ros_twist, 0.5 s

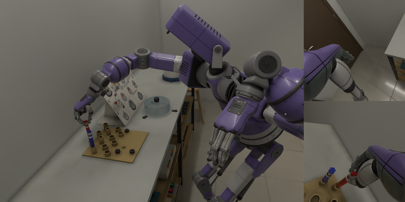R 682 -211 163, 0 0 -100, 100 0 0, 10, tips 15 35 125, 24 60 126, 6 59 125, -10 41 58. L 330 400 340, 0 0 -100, -92 -39 0, 96, tips 15 12 123, 21 -106 124, 4 -106 125, -13 -107 122. Base. Camera 636 801 731, -25 -86 -45, -95 31 -7

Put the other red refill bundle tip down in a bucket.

right_twist: {linear: {x: -0.073, y: 0.001, z: 0.208}, angular: {x: 0.00, y: 0.00, z: 0.00}}
right_gripper: {position: 0.000}
right_thumb: {thumb_x: 0.000, thumb_y: 0.004, thumb_z: -0.002}
right_index: {index_x: 0.000, index_y: 0.000, index_z: 0.000}
right_middle: {middle_x: 0.001, middle_y: -0.004, middle_z: -0.002}
right_ring: {ring_x: 0.000, ring_y: 0.002, ring_z: -0.002}
left_twist: {linear: {x: 0.000, y: 0.000, z: 0.000}, angular: {x: 0.00, y: 0.00, z: 0.00}}
left_gripper: {position: 0.096}
left_thumb: {thumb_x: 0.000, thumb_y: 0.000, thumb_z: 0.000}
left_index: {index_x: 0.000, index_y: 0.000, index_z: 0.000}
left_middle: {middle_x: 0.000, middle_y: 0.000, middle_z: 0.000}
left_ring: {ring_x: 0.000, ring_y: 0.000, ring_z: 0.000}
cmd_vel: {linear: {x: 0.000, y: 0.000}, angular: {z: 0.000}}
